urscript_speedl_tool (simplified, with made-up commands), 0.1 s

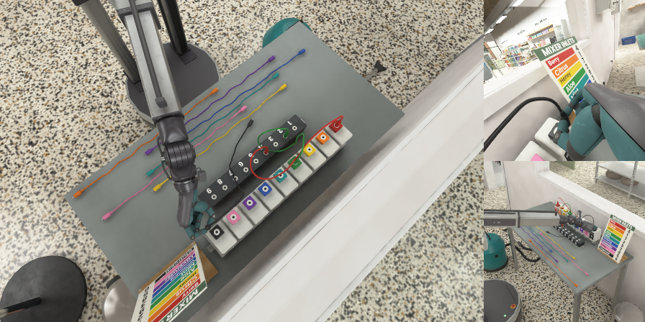R -76 766 15, 66 59 -46, -57 0 -82, 0, tips 19 36 104, 19 60 105, 7 33 70, -8 29 64, -17 31 56. Base. Camera 948, 2 96 27, 100 -2 0

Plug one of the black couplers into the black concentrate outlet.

speedl(in_tool([0.018, -0.008, 0.077, 0.00, 0.00, 0.00]), a=5)
rq_move(255)
set_thumb([0.000, 0.000, 0.000])
set_index([0.000, 0.000, 0.000])
set_middle([0.000, 0.000, 0.000])
set_ring([0.000, 0.000, 0.000])
set_little([0.000, 0.000, 0.000])
set_base([0.000, 0.000, 0.00])
